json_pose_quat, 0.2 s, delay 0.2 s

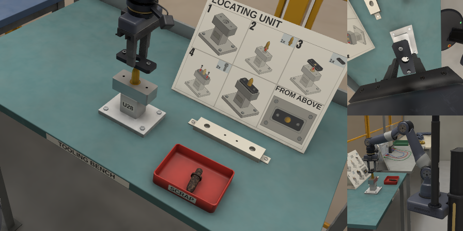R 556 72 191, -1 0 -100, -91 -41 0, 40. Base. Camera 127 -593 723, 49 56 -67, 82 -56 13
{"arm": {"position": [0.556, 0.072, 0.191], "rotation": [0.000, -0.841, 0.542, 0.003], "gripper": 0.040}, "base": [0.000, 0.000, 0.000]}

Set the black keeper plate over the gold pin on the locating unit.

{"arm": {"position": [0.556, 0.072, 0.184], "rotation": [0.000, -0.841, 0.542, 0.002], "gripper": 0.000}}
